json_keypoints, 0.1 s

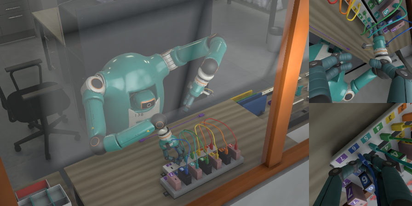R 509 -52 63, 26 24 -94, 51 79 34, 0, tips 0 -3 143, 12 14 147, -12 0 143. L 448 38 294, -22 -38 -90, 70 -71 13, 36, tips 0 27 130, 12 -26 131, -12 -26 131. Base. Camera 1536 -782 1233, -71 43 -55, 54 84 -4
{"right": {"points": [477.4, -80.5, 174.9, 503.6, -60.1, 59.1, 513.8, -44.3, 65.9], "thumb": [0.0, -3.0, 143.2], "index": [11.5, 13.6, 147.4], "middle": [-11.5, 0.3, 143.0]}, "left": {"points": [474.8, 83.1, 401.8, 467.4, 17.7, 297.7, 428.4, 57.4, 290.6], "thumb": [0.0, 27.1, 129.6], "index": [11.5, -26.2, 130.8], "middle": [-11.5, -26.0, 130.5]}, "base": [0.0, 0.0, 0.000]}

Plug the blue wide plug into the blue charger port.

{"right": {"points": [477.8, -80.5, 172.0, 503.6, -60.1, 56.1, 513.8, -44.3, 62.9], "thumb": [0.0, 20.4, 128.0], "index": [11.5, -12.7, 134.2], "middle": [-11.5, -13.3, 135.5]}, "left": {"points": [474.8, 83.1, 401.9, 467.4, 17.7, 297.8, 428.4, 57.4, 290.7], "thumb": [0.0, 27.0, 129.6], "index": [11.5, -26.5, 130.9], "middle": [-11.5, -25.9, 130.4]}, "base": [-0.2, 0.1, 0.000]}
